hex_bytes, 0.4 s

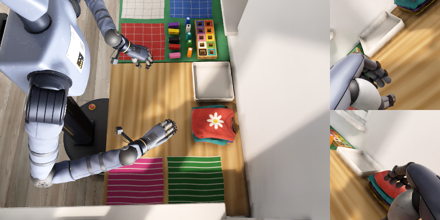R -3 1088 347, 32 86 40, 72 -49 48, 84, tips 15 -3 124, 21 96 125, 4 97 125, -12 96 122, -27 95 106. L -98 1123 684, 10 99 -1, -99 10 11, 20, tips 15 -29 124, 21 -64 125, 4 -65 125, -12 -65 122, -28 -67 109. Base. Camera 1985, 1 93 37, 100 -1 0

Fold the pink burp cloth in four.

59F203774B67657A3E200800800800800800800800800800800800800800800800800800800800800800CB5800800800800800800800800800800800800800800800800800800
